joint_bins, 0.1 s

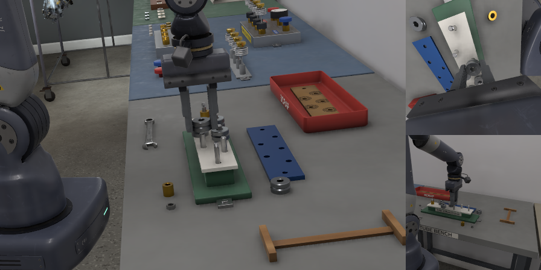R joints -4 10 102 0 68 -101, 396 27 91, 0 0 -100, -96 -27 0, 31. Torso joints 399. Base. Camera 620 -1034 454, -19 92 -34, 98 17 -9

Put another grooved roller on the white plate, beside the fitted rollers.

128 129 129 128 126 128 0 128 128 128 128
